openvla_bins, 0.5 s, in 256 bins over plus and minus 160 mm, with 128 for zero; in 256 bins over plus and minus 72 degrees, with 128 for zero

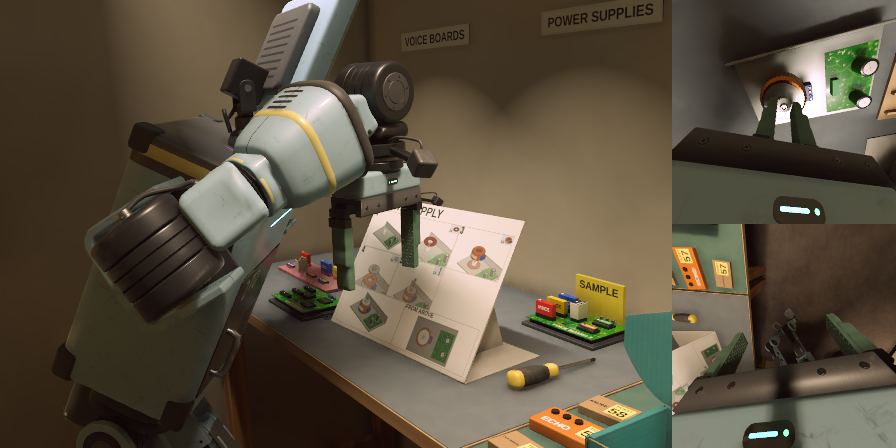R 53 53 832, 5 98 20, -68 18 -71, 110. L 197 79 1832, 5 98 19, 9 19 -98, 20. Base. Camera 518, -5 -98 -20

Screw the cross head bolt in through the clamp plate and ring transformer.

128 128 128 128 128 128 255 128 128 128 124 58 114 45 128 128 128
